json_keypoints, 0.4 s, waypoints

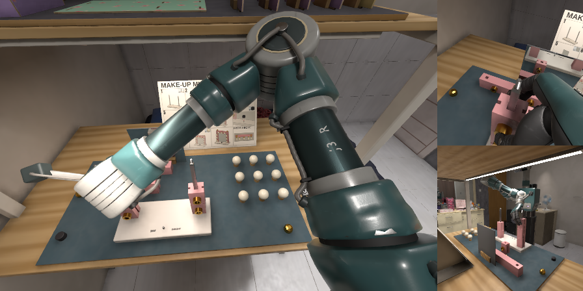R 450 168 199, 13 46 -88, 98 -19 4, 38, tips 15 19 124, 24 73 125, 6 72 125, -10 43 56, -22 42 51. Base. Head -17 45. Camera 131 -26 594, 68 -21 -71, -29 -96 0
{"arm": {"points": [434.9, 113.2, 304.7, 421.5, 173.8, 197.9, 478.8, 162.9, 200.4], "thumb": [14.6, 18.9, 124.1], "index": [24.1, 72.6, 125.5], "middle": [6.2, 72.0, 125.5], "ring": [-9.8, 42.9, 55.8], "little": [-21.8, 41.5, 50.8]}, "base": [0.0, 0.0, 0.000], "head": [-0.299, 0.780]}

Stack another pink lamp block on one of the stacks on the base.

{"arm": {"points": [434.1, 108.3, 306.5, 415.6, 169.6, 199.4, 483.1, 156.8, 202.4], "thumb": [14.6, 11.1, 124.1], "index": [24.3, 80.2, 125.6], "middle": [6.3, 80.0, 125.7], "ring": [-9.9, 42.5, 57.7], "little": [-21.6, 41.0, 52.2]}, "base": [0.1, -0.2, 0.000]}
